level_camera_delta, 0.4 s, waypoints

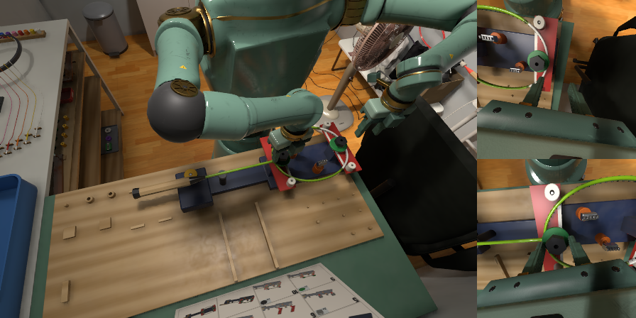R 155 601 355, 0 100 0, 91 0 42, 46. L 398 540 404, 0 100 0, 98 0 18, 47. Base. Camera 733, 3 87 49, 100 -3 0

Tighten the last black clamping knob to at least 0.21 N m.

R500499500500492500454 L500500500 B500500500
